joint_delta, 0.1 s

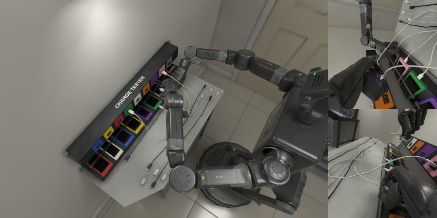R joints 76 21 -69 50 114 -73 -63, 581 -64 53, -11 21 -97, 11 97 20, 0, tips 18 40 106, 19 53 109, 7 45 62, -10 43 56, -22 41 51. L joints 92 41 -81 97 80 -43 -47, 597 84 198, 71 0 -70, 0 100 0, 5, tips 17 -33 106, 18 -60 108, 7 -45 63, -10 -43 55, -22 -42 50. Torso joints 276. Base. Camera 268 551 1049, 27 -39 -88, -83 -56 -1

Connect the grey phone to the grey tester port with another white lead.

R498505501513499500507500t500496499i499506497m499499506r500497505l501498505 L500500500500500500500495t500495498i501505497m500500500r500500500l500500500 B500500500
